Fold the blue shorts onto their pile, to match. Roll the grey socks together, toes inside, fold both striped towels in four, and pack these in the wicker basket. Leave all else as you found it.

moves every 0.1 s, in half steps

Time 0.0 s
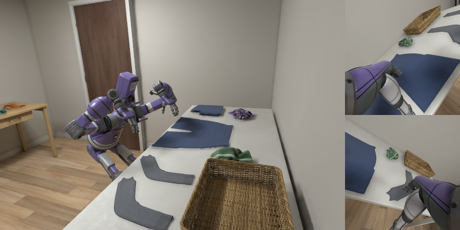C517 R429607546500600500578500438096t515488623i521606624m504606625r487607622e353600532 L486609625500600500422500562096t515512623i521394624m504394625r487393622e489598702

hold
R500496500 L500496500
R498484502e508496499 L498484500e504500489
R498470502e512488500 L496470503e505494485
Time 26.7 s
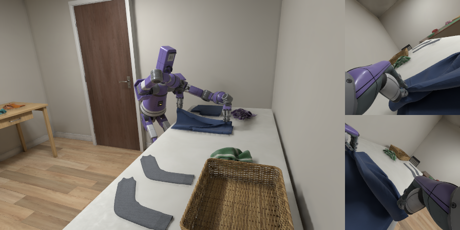C517 R511614684494598482497482402000t514544623i521549625m505550627r488547622e466545668 L594631634487591460517542589000t516464624i522451625m503453625r488453622e575605740

R512544530492502503500e553554511 L503516508494506503500
R511546528494502503500e548562508 L503518508494506501500
R511546528494504501500e545552514 L503516508494506499500
R509548525492504501500 L503518508494506499500
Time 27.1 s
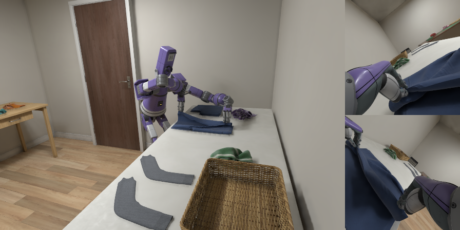C517 R513624690491597478495477403000t514544623i521548625m505550627r488547622e476556671 L594635636484589456520546586000t516464624i522451625m503453625r488453622e574608741

R509548525492502501500 L503518508494506499500
R510548523492502501500 L503518506494506499500
R510548521494502501500 L503520506496506499500
R507546517494502501500 L501518506496506499500
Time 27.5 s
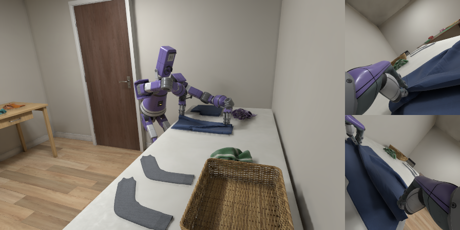C517 R515634694490596472494472404000t514544623i521548625m505550627r488547622e484563677 L595638637483587453524550583000t516464624i522451625m503453625r488453622e573610740

R504540513494502501500 L503516508496504499500
R504530511496502501500 L503512506
R503520508498502500500 L503508504498502500500i496525486
R501512504 L500506500
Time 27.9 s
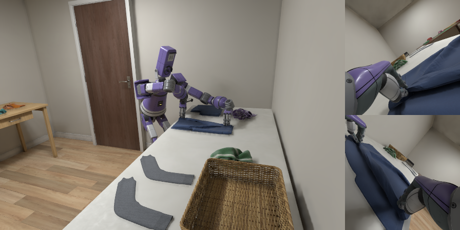C517 R516640696489595470492469405000t514544623i521548625m505550627r488547622e488568681 L595641638482586452526551582000t516463624i522451625m503453625r488453622e573611740

hold
R500500500
hold
L500500500
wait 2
R500492502 L500500500
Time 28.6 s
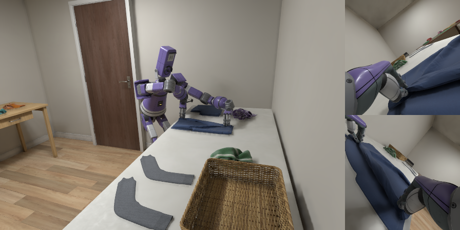C517 R516641696489595470492469405000t514544623i521548625m505550627r488547622e488568681 L595641638482586452527551582000t516463624i522450625m503453625r488453622e572611740

R500482502e497478505 L500498502
R501470504502500500500e494470501 L502496502
R501460508504500499500e492464501 L502494502
R501456508504500499500e489466498 L502494502
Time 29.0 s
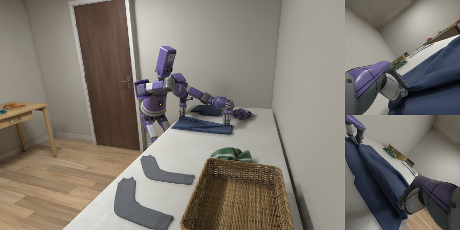C517 R516635698489595471492470405000t514544623i521548625m505550627r488547622e487563681 L596641638482586452526551582000t516463624i522450626m503453625r488453622e573611741

R501454508504500499500e490464502 L502490502
R502458510506500497500e490472500 L503494504
R504462513508500497500e490474500 L505496503
R504482513 L507498505
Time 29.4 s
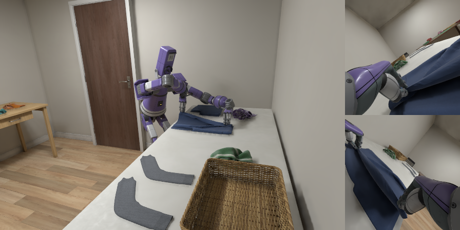C517 R517626700491596475492474404000t514544623i521548625m505550627r488547622e485557681 L596639639482586452527551582000t516463624i522450626m503453625r488453622e573611741

R505504515506502499500 L507502505
R504526513e510526500 L505504503
R503538508502500500500e511542496 L502506502
R501544504e512540500 L502506500
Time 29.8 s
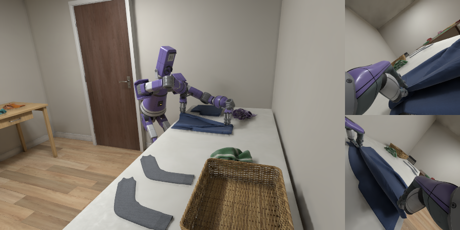C517 R518630702491597477491477403000t514545623i521548625m505550627r488547622e487561681 L597640640482586452527551582000t516463624i522450626m503453625r488453622e573611741

R501544504e510536500 L502508500
R501542504e510534500 L502506500
R500536502e506534499 L502506502
R500526502e504528497
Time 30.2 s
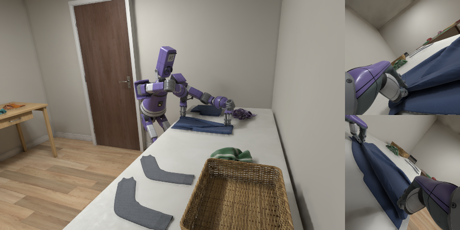C517 R518639703491597477491477403000t514545622i521548625m505550627r488547622e489568682 L597641640482586452526551582000t516463624i522450626m503453625r488453622e573611741

R500518500e502516500 L500504500
R500510500
R500504500
hold
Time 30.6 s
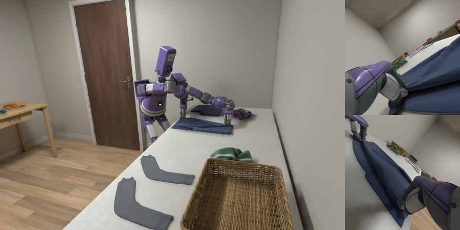C517 R518641703491597477491477403000t514545622i521548625m505550627r488547622e489570682 L597642640482586452527552582000t516463624i522450626m503453625r488453622e573611741

hold
hold
R499486494 L500494498
R496468489500498500500 L497486496
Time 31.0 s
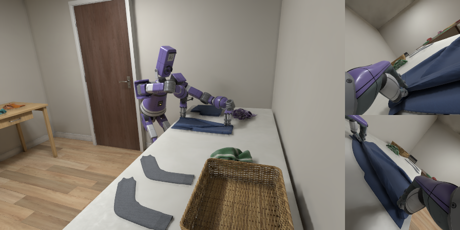C517 R518639702491597477491476403000t514545622i521548625m505550627r488547622e489570681 L597641640482586452526551582000t516463624i522450626m503453625r488453622e573611741

R494450481500496500500e479456484 L495476493502498500500e503498504
R493436473500496502500e470444481 L494468491e509488503
R490430469500496502500e463440476 L494464489502498500500
R490432465500496502500e459446475 L494466489504498499500
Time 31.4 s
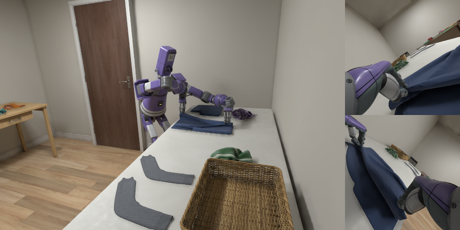C517 R516626697492597477495477403000t514545622i521548625m505550627r488547622e483559677 L596635638483587453525550583000t516463624i522450626m503453625r488453622e574609741

R489434463500496502500e457450477 L492468487504498501500
R489434461500496502500e451450474 L493468485502498502500
R487434460500496502500 L491468485502498500500
R486436456500494500500 L491470483504496499500
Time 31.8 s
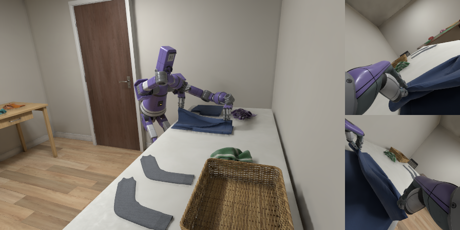C517 R513613688491597478498477403000t514545622i521548625m505550627r488547622e473549672 L594628635483588455524548584000t516463624i522450626m503453625r488453622e575605739

R484440454500494500500e441444488 L491470483
R483442452498494498500e435440491 L491470481504496501500
R483444450498494498500e432454486 L491474483
R483446448497494496500 L493474481504496499500
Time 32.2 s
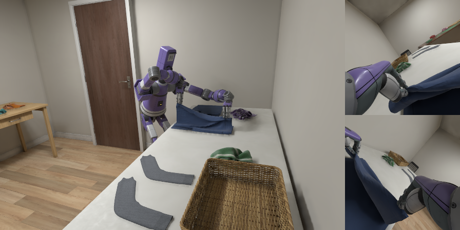C517 R510601678493597476502476403000t514545622i521548625m505550627r488547622e460539669 L592623631484589457521546586000t516463624i522450625m503453625r488453622e574602737

R480448445497492496500 L492476479504496499500
R478450445497492496500 L490476477504496501500
R478454443497492494500 L490478479504496501500
R479456441497494494500 L490480479504496499500
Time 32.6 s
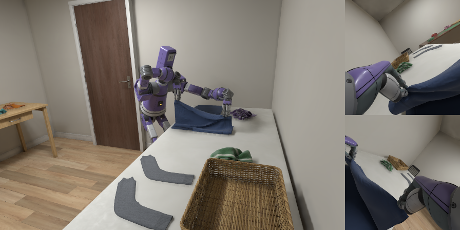C517 R506591667498597474507474404000t514545622i521548625m505550627r488547622e445536664 L591618627485590459519543588000t516463624i522450625m503453625r488453622e573598732

R479458439497492496500e429508476 L490480477504496499500
R476460437497492496500 L489482475504496501500
R477466441497494496500 L492482477502496502500
R481472449497496496500 L493486481502496500500
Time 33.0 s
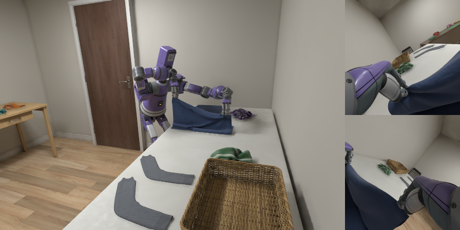C517 R501583654502596473511473404000t514545622i521548625m505550627r488547622e431538660 L589614622485591461516541590000t516463624i522450625m503453625r488453622e571593728

R485480462500496498500 L496490487
R489486475500496498500 L496494491502498500500
R496492487 L497496494
hold
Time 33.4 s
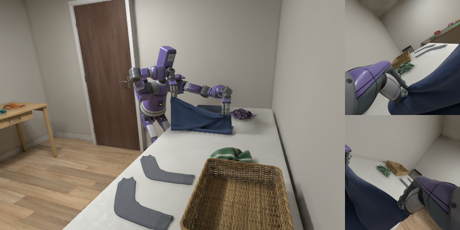C517 R500581649503596473513473405000t514545622i521548625m505550627r488547622e424539659 L588613621486591462515540590000t516463624i522450625m503453625r488453622e569592725

R500500500
hold
hold
hold
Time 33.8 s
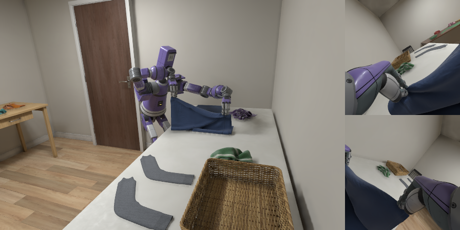C517 R500581649503596473513472405000t514545622i521548625m505550627r488547622e424539659 L588613621486591462515540590000t516463624i522450625m503453625r488453622e569592725

hold
hold
hold
hold
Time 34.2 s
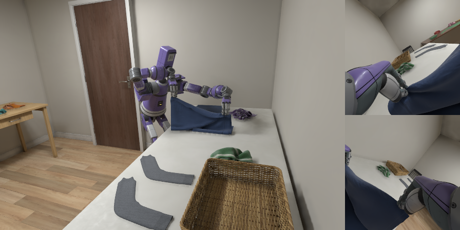C517 R500581649503596473513472405000t514545622i521548625m505550627r488547622e424539659 L588613621486591462515540590000t516463624i522450625m503453625r488453622e569592725

hold
hold
hold
hold
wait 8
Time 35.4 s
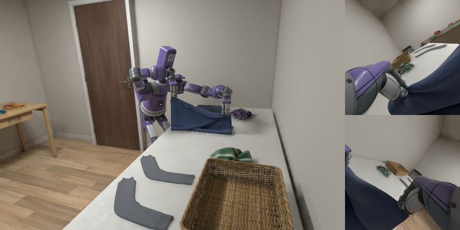C517 R500581649503596473513472405000t514545622i521548625m505550627r488547622e424539659 L588613621486591462515540590000t516463624i522450625m503453625r488453622e569592725

R504502511 L503502504
R511506526500502500500 L504504511498502500500
R518512545500504500500 L507510519496502501500
R520518555502504500500 L510512523496502501500
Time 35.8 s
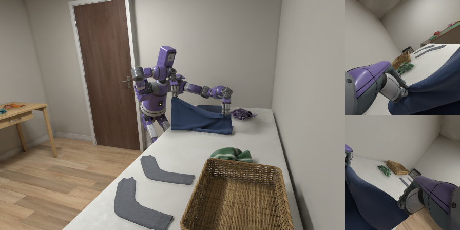C517 R502582656503596473511472404000t514545622i521548625m505550627r488547622e429538660 L589615623486591460516542590000t516463624i522450625m503453625r488453622e571594728

R521522559502504500500 L509514525496502501500
R521524561502504500500 L509512525496504501500
R523526559502504502500 L508516523496504501500
R521530557502504502500 L510516523496502501500
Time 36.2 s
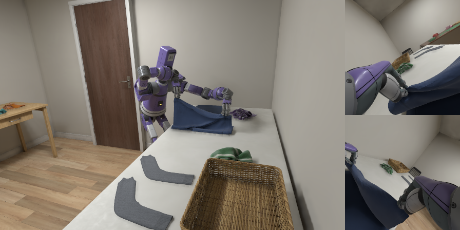C517 R507588668502597474508474404000t514545622i521548625m505550627r488547622e441537663 L591618628484589458518544588000t516463624i522450625m503453625r488453622e573598733

R520534555505506503500 L508520521494502501500
R520534553505508505500e563500523 L507518519494504499500
R522540553505508505500 L507520517496504499500
R519542549505506505500 L507520517496504501500
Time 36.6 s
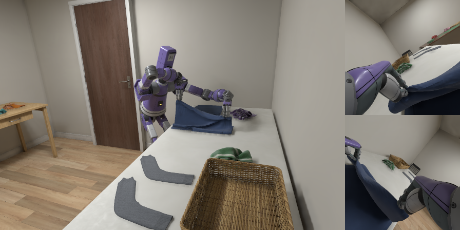C517 R511596679498597477504477403000t514545622i521548625m505550627r488547622e454537667 L592621632484588455520547586000t516463624i522450625m503453625r488453622e575602737

R516544546505506505500e557512524 L507522517496504501500
R516546544505506505500e554506531 L505522515
R516550542505506505500 L505522515496502499500
R515552540505506503500 L504524513496504499500
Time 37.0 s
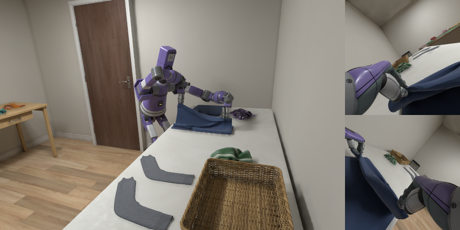C517 R514606688493598480501480402000t514545622i521548625m505550627r488547622e466539672 L593626635483587453522550584000t516463624i522450626m503453625r488453622e575605740

R515554540502504502500e553542515 L506526513
R515554536500504500500e552546515 L506522511498504498500
R512558534e547548514 L504524513498504498500
R512558532500502498500e545560510 L504524511498504498500
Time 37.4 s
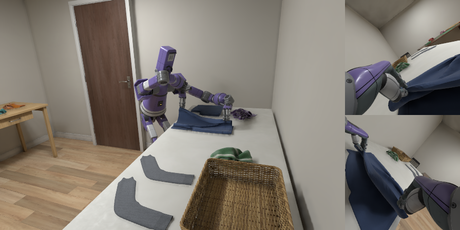C517 R517617696492598480498480402000t514545622i521548625m505550627r488547622e476548676 L594631637482586452525551582000t516463624i522450626m503453625r488453622e575608742

R511560528500502500500e540562509 L506526511498504498500
R511562525500504500500e537556514 L506526509
R508562521e531554513 L506528509500502500500
R506564519e526556510 L503528508
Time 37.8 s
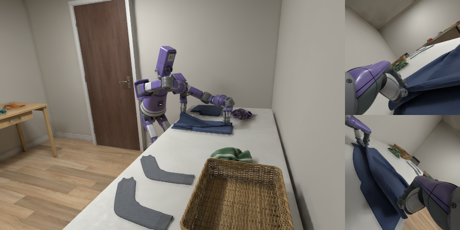C517 R519630701492598480496480402000t514545622i521548625m505550627r488547622e484560678 L595637639482586452527552581000t516463624i522450626m503453625r488453622e574610743

R505562515e519556507 L503530508e498504498
R504552509e513548504 L503524506e498506502
R501540506e508538501 L503520504e500506502
R501526504e504526499 L502514502
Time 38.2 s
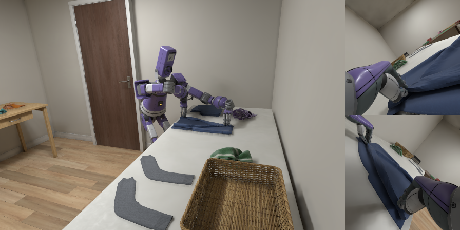C517 R519640703492598480496480402000t514545622i521548625m505550627r488547622e487571679 L596641640482586452526552581000t516463624i522450626m503453625r488453622e573612743

R502514502
hold
R500500500
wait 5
Rt506532481 Lt505463480
Rt504522488i498488494m500493494r499506501 Lt503472487i498516492m502503496r499494501
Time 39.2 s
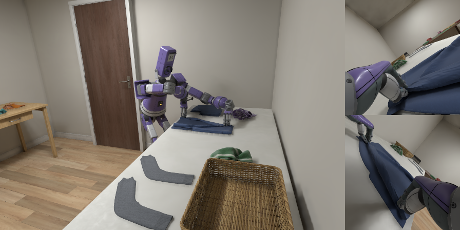C517 R519641703492598480496480402000t514545622i521548625m505550627r488547622e488572679 L596642640482586452526552582000t516463624i522450626m503453625r488453622e573612743

Rt502498499i500507500m499512500r499514501 Lt500496497i499495499m501488500r499486501
Rt501476502i501520501m499520499r499524501 Lt499516501i500479501m500479501r500477500
Rt501470503i501522500m499525500r500522499 Lt500521501i501476499m501475501r500476500
Rt501476502i500519500m500517499r501515499 Lt500524502i501478499m501480500r501485499
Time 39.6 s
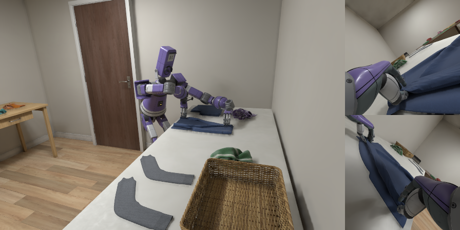C517 R519641703492598480496480402022t515529624i522565626m504568626r487568623e488572679 L596642640482586452526551582023t515472624i521434626m503434626r487432622e573612743

Ri499510499m500508499r501508499 Lt500511500i500490499m501490499r500492499
Rt500498500 Li500498500
Lt500505501r500499500
hold
Lt500506501
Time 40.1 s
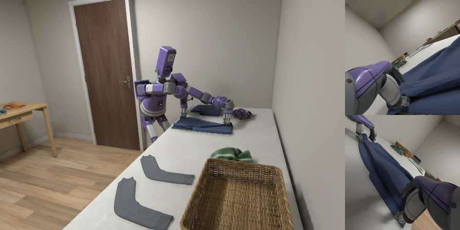C517 R519641703492598480496480402042t515518624i521574625m504576625r488576622e488572679 L596641640482586452526552581040t515479624i521425625m504424625r487424622e574612743

hold
Lt500507501
R503494504504498497500 L503498508502500498500
R503486508509494496500 L505490515506500497500
R504474509515490495500 L509478525514496498500t500506501
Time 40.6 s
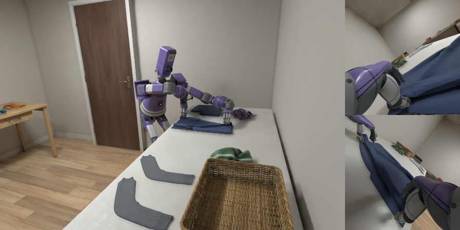C517 R520640704494598483498483401042t515518625i521575625m504576625r488576622e487571678 L597641642483587453527550582043t515483625i521425625m504424625r487424622e574611744

R503464508517486495500e472484468 L509464527518490499500
R503456506519482494500 L505456528520486498500t500499500
R502454502519480494500 L498454525520484500500t500496499
R504450497514478498500 L496452521516480501500t500495499
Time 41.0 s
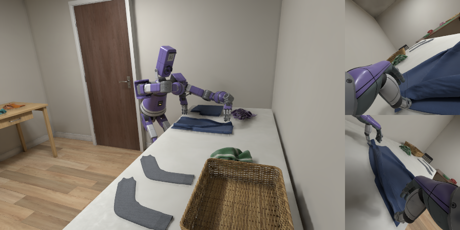C517 R521632706499600496509496401042t515518625i521575625m504576625r488576622e480567672 L598633648487593464520538590045t515485625i521425625m504424625r487424622e579606751

R501448496506478499500 L495450517512480500500
R501448494500478498500e471456485 L495450515506480499500
R500450488498480498500e469454487 L493452516504480499500
R499450482498480498500e464446490 L491454516504480497500
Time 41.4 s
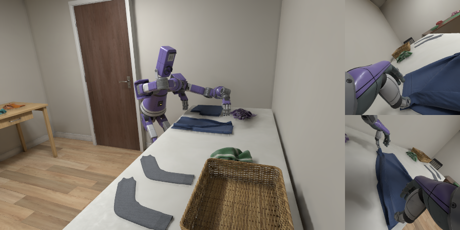C517 R521621704501600498525498403042t515518625i521575625m504576625r488576622e474559668 L597623651493595468506532595042t515482624i521425625m504424625r487424622e583601758

R496452480496480499500e457440489 L490456514504480497500
R494454477496480499500e455448490 L490460512504480497500
R493456473496480499500 L490460510504482499500
R492456469498482498500 L489460508504482499500
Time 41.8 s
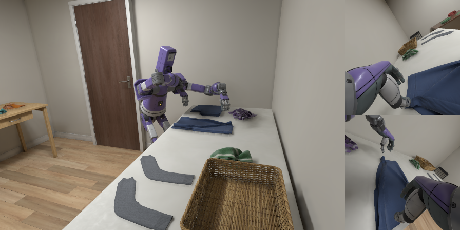C517 R520611699502600495539495408042t515518625i521575625m504576625r488576622e465549666 L595614654499596470493530595042t515482624i521425625m504424625r487424622e585596762

R492460469498482498500 L489464508504484499500
R492460467498482498500 L489468508504484497500
R492462465498484500500 L489468506504484497500
R492468467498486500500 L489472504504486497500
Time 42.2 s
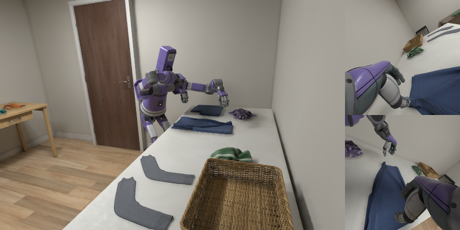C517 R518603692504600494550493414042t515518625i521575625m504576625r488576622e454546661 L593607656504596473482527595042t515482624i521425625m504424625r487424622e585593762

R492474469498488498500 L491476504502488498500
R494478477498490498500 L492482503502492500500
R495484483498494500500 L492486503502494500500
R499492492
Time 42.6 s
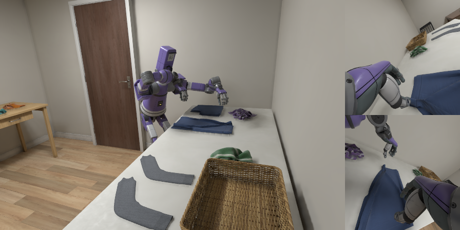C517 R517598687505600493556491418042t515518625i521575625m504576625r488576622e447546659 L591603657506597475476526594042t515482624i521425625m504424625r487424622e585591761

R500498498500498500500
R500500500
hold
hold
hold
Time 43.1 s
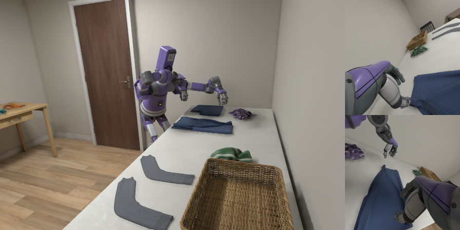C517 R517598687505600493557491418042t515518625i521575625m504576625r488576622e446546658 L591603657507597475476526593042t515482624i521425625m504424625r487424622e585591761

B500499501
B500496504
B499493509
B497489514
